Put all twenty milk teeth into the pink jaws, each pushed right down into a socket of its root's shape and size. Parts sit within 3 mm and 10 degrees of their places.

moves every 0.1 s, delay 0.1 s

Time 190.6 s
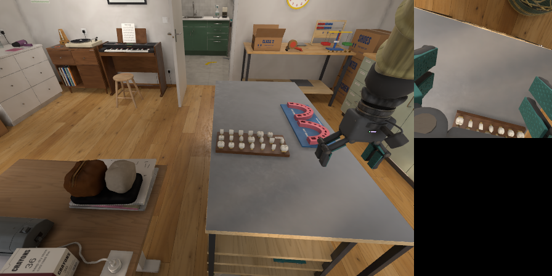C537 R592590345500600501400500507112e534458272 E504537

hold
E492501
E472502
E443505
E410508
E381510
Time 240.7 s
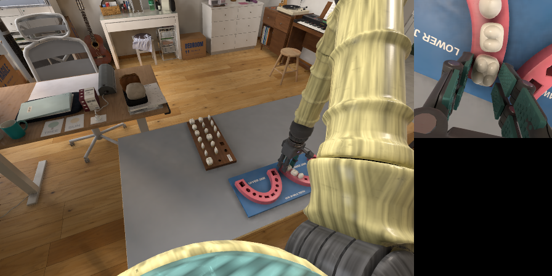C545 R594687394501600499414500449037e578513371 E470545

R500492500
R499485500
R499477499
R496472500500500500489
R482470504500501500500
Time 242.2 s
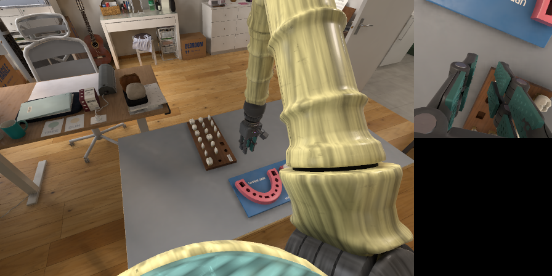C545 R541669408500600500409500458026e527501367 E470545

R446500514500503501500
R445501514501503501500
R445503513501503501500
R447506513500503500500
R449510513500503500500e457519494
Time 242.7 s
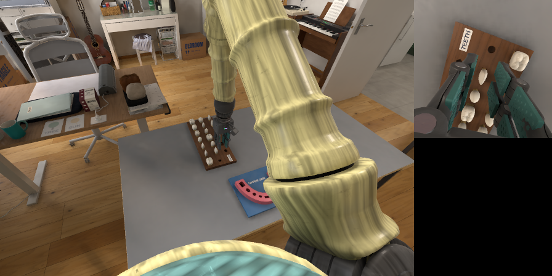C545 R509671416500600500407500464026e503506364 E470545

R458515511501503501500e467520498
R470518507e479520503
R484517504500501501500e491516506
R494514502
R499508501
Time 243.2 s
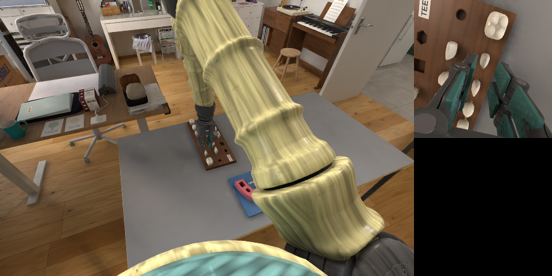C545 R498679419499600499406499467026e491516364 E470545

R500502500501501500500
R500499499
hold
hold
hold
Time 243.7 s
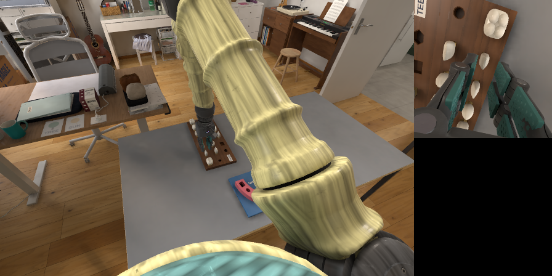C545 R498680419499600500405500467026e491516364 E470545

R501500500
hold
hold
hold
R500513500
R500524500500499500500
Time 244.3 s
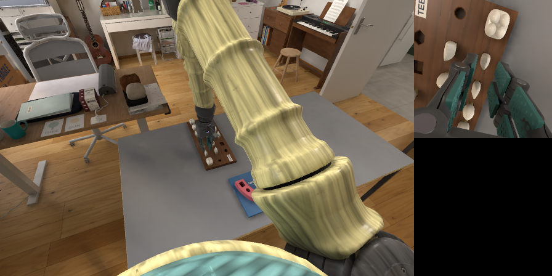C545 R498680419499600500405500467026e492518366 E470545

R500525500
R499516501500500500500
R500507500
R500501499
hold
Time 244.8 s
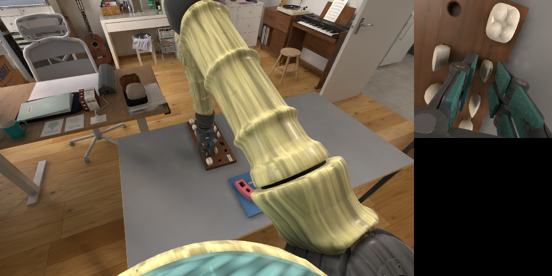C545 R498689419500600500406500467026e492524369 E470545

R500500500500500500474
hold
hold
hold
hold
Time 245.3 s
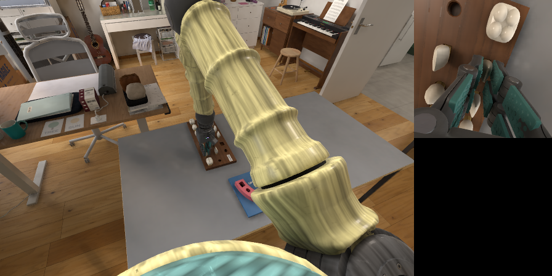C545 R498689419500600500406500467012e492524369 E470545

hold
R500493500
R500485499
R500474499
R501466499500501500500
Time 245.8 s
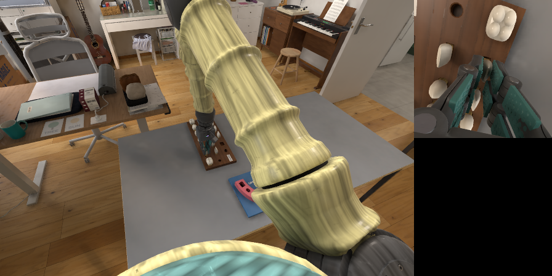C545 R498684419499600500406499467012e493519367 E470545

R507463498500508500500
R515466494500515500500e498474482
R525474491500519500500
R532482488499519500500
R537489487499519500500
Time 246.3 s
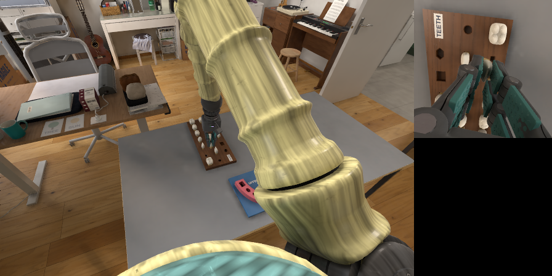C545 R508668416499600501400499492012e496505360 E470545

R539494487499519500500
R539497486500519499500
R539498486500519499500
R539499486500519499500
R539499486500519500500
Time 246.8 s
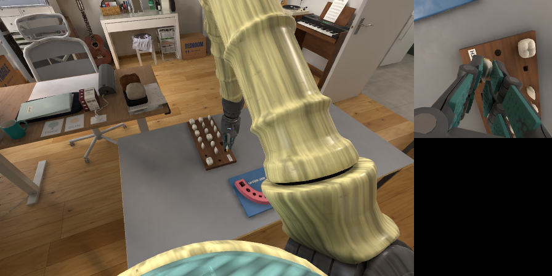C545 R531666407499600500405499531012e507501361 E470545

R539500486500519500500e520497505
R539500485499519500500e518498505
R538499486499519499500e521498504
R538499486500519499500e523497504
R539499486500519499500
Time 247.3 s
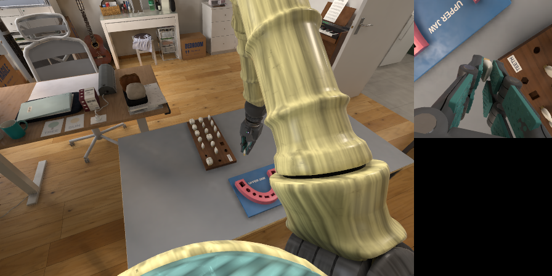C545 R550666400499600500420499560012e520499364 E470545

R539500485500519500500
R539500486500519500500
R539499486500519499500
R538499486500519499500
R538499486500519500500e521502503
